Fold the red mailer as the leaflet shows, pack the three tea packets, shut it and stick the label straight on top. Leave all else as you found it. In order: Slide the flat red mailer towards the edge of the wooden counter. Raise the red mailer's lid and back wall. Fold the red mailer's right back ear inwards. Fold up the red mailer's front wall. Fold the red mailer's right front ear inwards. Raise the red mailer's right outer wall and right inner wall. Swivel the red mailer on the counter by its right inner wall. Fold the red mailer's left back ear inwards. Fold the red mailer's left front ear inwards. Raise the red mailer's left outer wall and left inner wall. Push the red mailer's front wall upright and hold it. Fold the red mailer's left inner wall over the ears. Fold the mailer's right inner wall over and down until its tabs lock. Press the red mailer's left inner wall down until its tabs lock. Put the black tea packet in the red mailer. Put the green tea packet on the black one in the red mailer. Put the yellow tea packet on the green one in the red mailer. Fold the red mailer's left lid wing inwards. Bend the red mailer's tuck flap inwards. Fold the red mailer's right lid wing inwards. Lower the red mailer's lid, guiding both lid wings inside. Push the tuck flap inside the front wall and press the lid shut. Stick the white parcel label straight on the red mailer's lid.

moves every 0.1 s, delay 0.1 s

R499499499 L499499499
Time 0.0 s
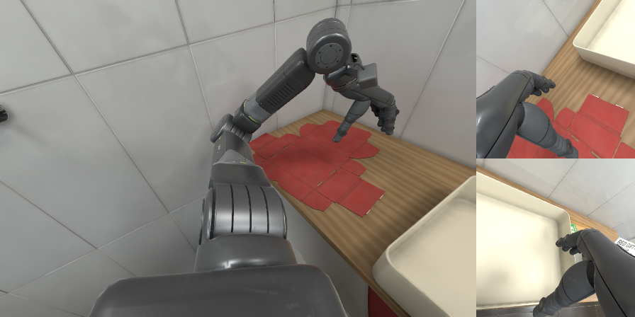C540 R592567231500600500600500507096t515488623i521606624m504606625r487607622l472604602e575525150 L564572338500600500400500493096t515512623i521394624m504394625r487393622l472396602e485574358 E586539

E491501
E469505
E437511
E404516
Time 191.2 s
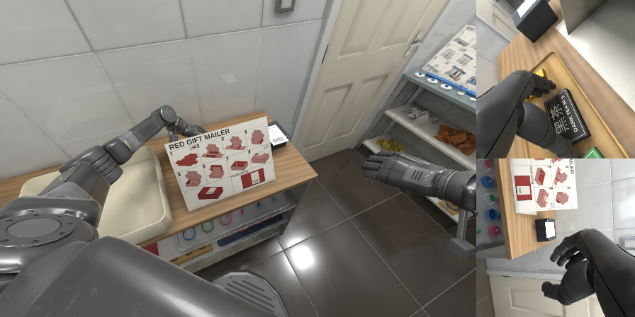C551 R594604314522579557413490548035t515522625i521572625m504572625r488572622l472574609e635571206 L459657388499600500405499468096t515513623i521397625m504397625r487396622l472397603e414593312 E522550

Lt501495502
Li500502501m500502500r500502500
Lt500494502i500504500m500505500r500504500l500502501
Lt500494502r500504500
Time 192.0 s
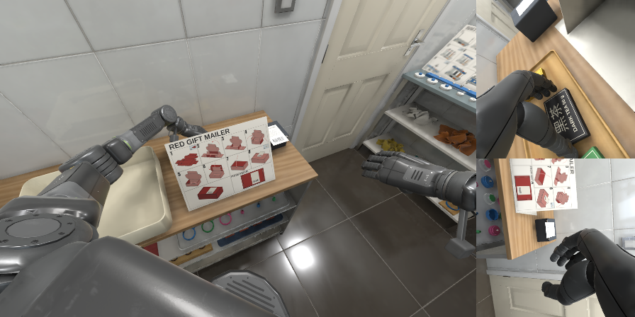C551 R594604314522579557413490548035t515522625i521572625m504572625r488572622l472574609e635571206 L459657388498600500405498468092t515512623i521405626m504405625r488403622l472399604e414592312 E522550

Li500504500m500505500r500505500l500503502
Lt500495501i500504500m500505500r500505500
Li500504500m500505500r500505500l500499500
Li500504500m500505500r500505500l500501500
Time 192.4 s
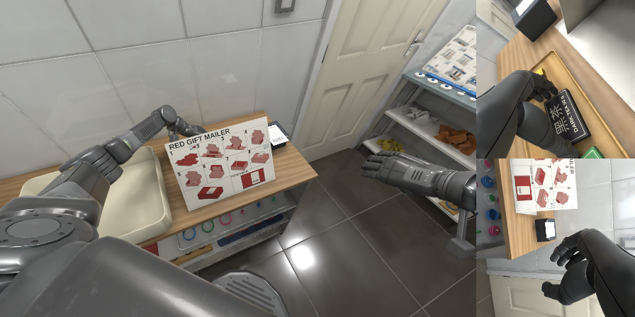C551 R594604314522579557413490548035t515522625i521572625m504572625r488572622l472574609e635571206 L459657388498600500405498468087t515513623i521410626m504411625r488409622l472401605e414592312 E522550

Lt500489502i500504500m500505500r500505500l500502501
Li500504500m500505500r500505500l500504502
Li500504500m500505500r500505500l500505502
Lt500488502i500504500m500505500r500505500
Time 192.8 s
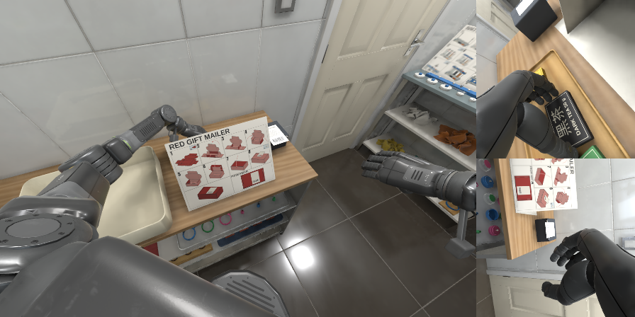C551 R594604314522579557413490548035t515522625i521572625m504572625r488572622l472574609e635571206 L459657388498600500405498468082t515512623i521414626m504416626r488415622l472405607e414592312 E522550

Lt500491502i500505500m500500499r500505500
Lt500493502m500499500r500505500l500505501
Lt500491502i500501500m500502500l500510501
Lt500485503i500502500m500503500l500511501
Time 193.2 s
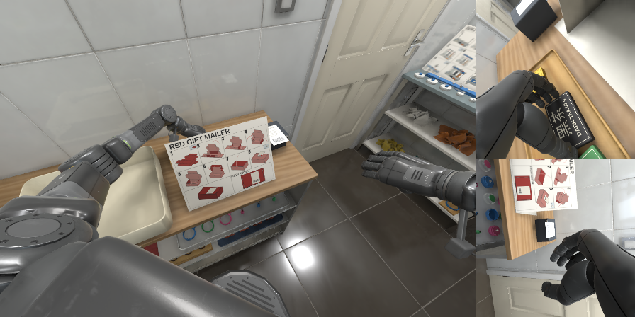C551 R594604314522579557413490548035t515522625i521572625m504572625r488572622l472574609e635571206 L459657388498600500405498468080t515512623i521417626m504416625r488421622l472411609e414592312 E522550

hold
hold
Li500502500m500502500
hold
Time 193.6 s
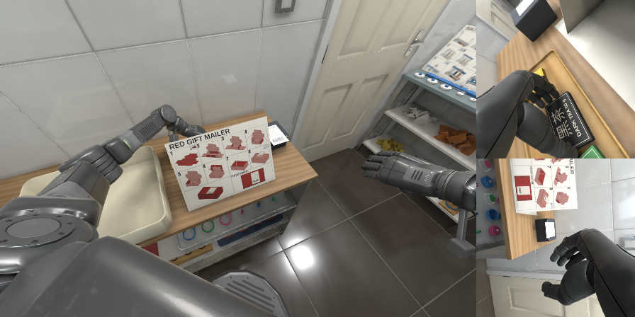C551 R594604314522579557413490548035t515522625i521572625m504572625r488572622l472574609e635571206 L459657388498600500405498468079t515511623i521417626m504418625r488421622l472420610e414592312 E522550

hold
L499504499
L499496499
L499485499i500503500r500501500
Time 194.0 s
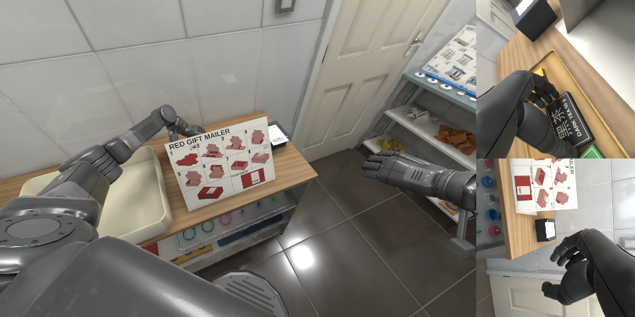C551 R594604314522579557413490548035t515522625i521572625m504572625r488572622l472574609e635571206 L459656387498600500405498468072t515505624i521418626m504418626r488421622l472420610e413592311 E522550

L499469500500502496500t501490501m500503499r500501500
L501455501500503495500t500493500i500504499m500503499r500502500l500502500
L505448497503503493500t500493500i500504499m500504499r500503500
L507456495505502494500t500502499i500505500m500504500r500505500l500503500
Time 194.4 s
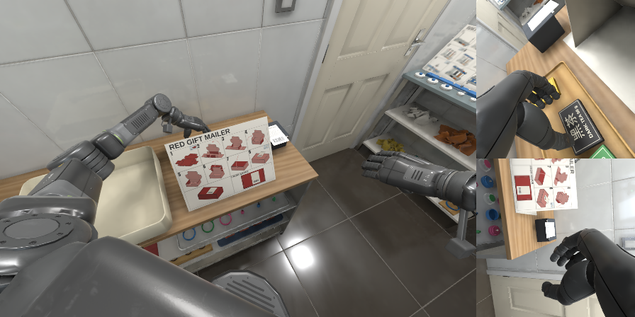C551 R594604313522579556413491548035t515522625i521572625m504572625r488572622l472574609e635571205 L459643387503600500404503471057t515494625i521422625m504422625r488423622l472421610e411589311 E522550

L504478495t500500499i500504501m500504501r500505500l500504500
L501494498501501499500t500500499i500504501m500504501r500505500
Lt500496499i500505500m500504500r500505500l500504500
Lt500494500i500506500m500505500r500505500l500504500
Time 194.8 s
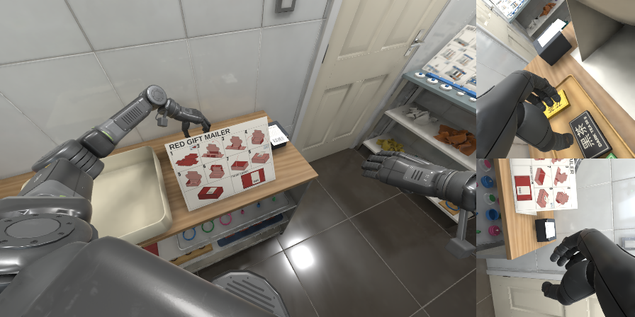C551 R594604314522579557413491548035t515522625i521572625m504572625r488572622l472574609e635571206 L461635387508600504404508473051t515493624i521427626m504426625r488429622l472425610e406586309 E522550

Lt500493500i500506500m500505500r500505500l500504500
Lt500493500i500506500m500505500r500505500l500505500
Lt500493500i500506500m500505500r500505500l500505500
Lt500494500i500506500m500505500r500505500l500506500
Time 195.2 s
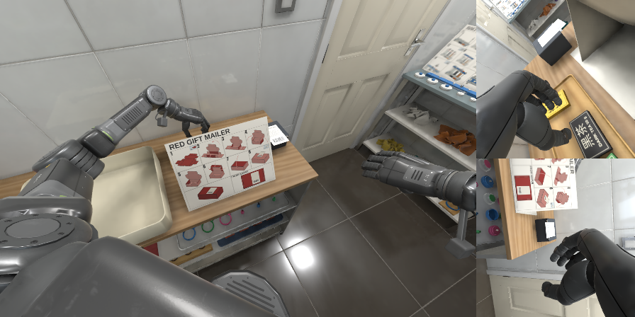C551 R594604314522579557413491548035t515522625i521572625m504572625r488572622l472574609e635571205 L461635386508600504404509473037t515485624i521434626m504432625r488435622l472431610e406586309 E522550

Lt500494500i500506500m500505500r500505500l501506500
Lt500494500i500506500m500505500r500505500l501506500
Lt500494500i500506500m500505500r500505500l500506500
Lt500494500i500507500m500505500r500505500l500506500
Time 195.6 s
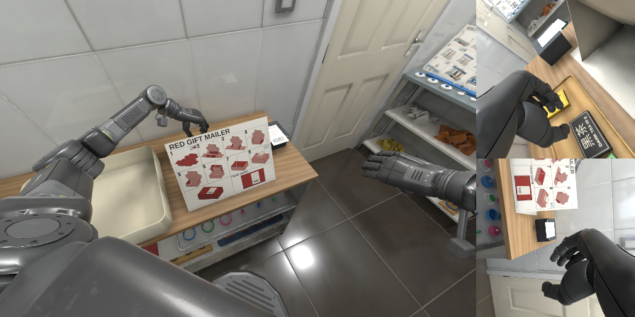C551 R594604313522579557413491548035t515522625i521572625m504572625r488572622l472574609e635571205 L461635387508600504404509473023t515478624i521441626m504438625r488441622l473438610e406586309 E522550

Lt500494500i500507500m500505500r500505500l500506500
Lt500494500i500506499m500505500r500506500l500506500
Lt500494500m500505500
Lt500494500m500505500
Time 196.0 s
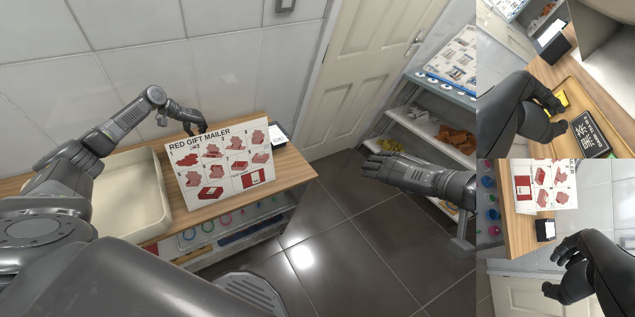C551 R594604314522579557413491548035t515522625i521572625m504572625r488572622l472574609e635571205 L461635387508600504404509473008t515470624i521450625m504445626r488448622l472446610e406586309 E522550

Lt500494500m500504500
L499500499i500495501m500496500r500493500l500496500
L495512500498498502500t499504500i500486501m500489500r500491499l500488500
L491527500496496504500t499511500i500481500m500484500r500486500l500485500
